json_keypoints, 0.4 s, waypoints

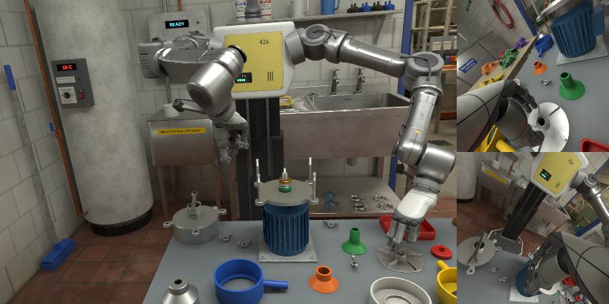R 654 -54 302, 0 -1 -100, -94 34 0, 1, tips 18 39 122, 19 64 123, 7 48 71, -11 45 62. L 654 388 53, 0 0 -100, -71 70 0, 46, tips 13 -20 134, 26 -82 135, 7 -82 135, -11 -44 71. Base. Camera 1456 42 602, -94 -12 -32, -10 99 -7
{"right": {"points": [654.6, -53.1, 422.4, 664.2, -57.4, 302.4, 644.6, -50.4, 302.4], "thumb": [17.7, 38.8, 121.9], "index": [19.0, 64.1, 122.9], "middle": [7.2, 47.5, 70.5], "ring": [-10.9, 45.2, 62.3]}, "left": {"points": [653.5, 388.0, 173.4, 630.1, 411.1, 53.3, 677.2, 364.7, 53.4], "thumb": [13.5, -19.5, 134.2], "index": [25.7, -81.9, 135.4], "middle": [6.5, -81.9, 135.4], "ring": [-10.8, -43.7, 71.4]}, "base": [0.0, 0.0, 0.000]}

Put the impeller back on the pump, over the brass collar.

{"right": {"points": [655.1, -52.7, 422.2, 664.3, -56.8, 302.2, 645.5, -50.0, 302.2], "thumb": [16.7, 42.8, 121.4], "index": [18.9, 61.0, 122.1], "middle": [7.2, 48.5, 69.7], "ring": [-10.9, 46.1, 61.5]}, "left": {"points": [653.9, 387.6, 173.8, 630.8, 410.0, 53.9, 676.1, 365.2, 53.7], "thumb": [13.5, -21.5, 134.2], "index": [25.7, -79.9, 135.4], "middle": [6.5, -79.9, 135.4], "ring": [-10.8, -43.7, 71.5]}, "base": [0.5, 0.5, 0.000]}
